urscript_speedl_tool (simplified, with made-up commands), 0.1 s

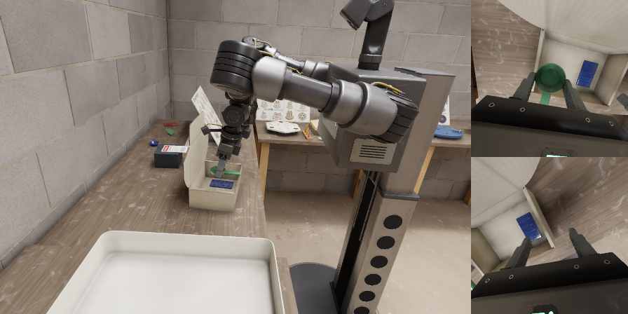R 13 444 1066, -22 97 8, 35 0 94, 74. L -31 433 858, -22 97 3, 13 0 99, 55. Base. Camera 581, 2 41 91, 100 -5 0

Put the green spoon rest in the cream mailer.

right: speedl(in_tool([0.108, 0.253, 0.048, -0.24, 0.01, 0.88]), a=5)
right: rq_move(83)
left: speedl(in_tool([0.003, 0.020, 0.009, 0.00, 0.00, 0.00]), a=5)
left: rq_move(158)
set_base([0.000, 0.000, 0.00])
